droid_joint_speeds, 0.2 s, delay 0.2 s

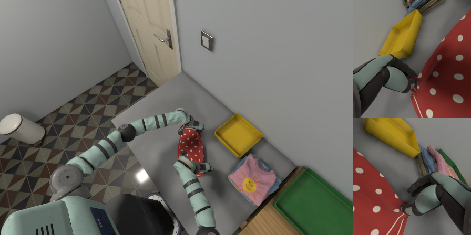R joints 76 17 -76 77 74 -118 151, 545 -13 36, 2 -1 -100, 81 -58 3, 30, tips 13 18 105, 18 61 106, 3 61 106. L joints 66 34 -51 47 95 -56 -12, 672 178 22, 0 0 -100, -76 66 0, 0, tips 11 -38 102, 17 -46 105, 3 -45 104. Torso joints 243. Base. Camera 394 -127 983, 22 43 -88, 78 -61 -11

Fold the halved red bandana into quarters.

[-0.03, -0.03, -0.02, -0.04, -0.05, 0.05, -0.01, 0.64, 0.000, 0.000, 0.000, 0.000, 0.000, 0.000, 0.000, 0.000, 0.000, 0.00, 0.00, 0.00, 0.00, 0.00, 0.00, 0.00, 1.00, 0.000, 0.000, 0.000, 0.000, 0.000, 0.000, 0.000, 0.000, 0.000, 0.000, 0.000, 0.000, 0.00]
